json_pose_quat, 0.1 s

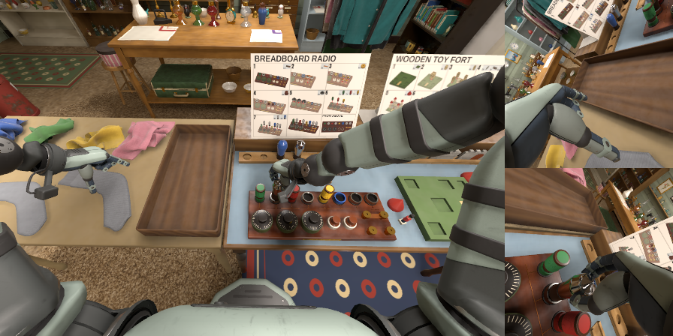R 445 -69 887, -1 -1 -100, 87 50 -1, 32, tips 13 17 104, 20 62 105, 5 61 105, -8 36 47. L 402 388 975, 0 0 -100, -86 50 0, 61, tips 12 11 103, 13 -89 104, 5 -36 62, -9 -34 55. Base. Camera 127 14 1396, 59 0 -81, 2 -100 1
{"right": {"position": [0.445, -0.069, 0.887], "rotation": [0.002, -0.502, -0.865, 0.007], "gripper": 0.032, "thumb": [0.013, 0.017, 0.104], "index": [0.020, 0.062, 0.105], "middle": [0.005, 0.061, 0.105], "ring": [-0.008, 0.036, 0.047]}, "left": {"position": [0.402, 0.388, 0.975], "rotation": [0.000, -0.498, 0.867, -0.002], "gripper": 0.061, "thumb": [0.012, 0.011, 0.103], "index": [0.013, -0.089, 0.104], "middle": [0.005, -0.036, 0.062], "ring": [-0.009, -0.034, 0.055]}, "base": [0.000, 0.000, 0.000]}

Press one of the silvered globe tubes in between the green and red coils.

{"right": {"position": [0.445, -0.070, 0.881], "rotation": [0.002, -0.501, -0.865, 0.007], "gripper": 0.018, "thumb": [0.014, 0.034, 0.100], "index": [0.019, 0.053, 0.103], "middle": [0.005, 0.053, 0.102], "ring": [-0.008, 0.035, 0.047]}, "left": {"position": [0.402, 0.387, 0.975], "index": [0.013, -0.090, 0.104]}}
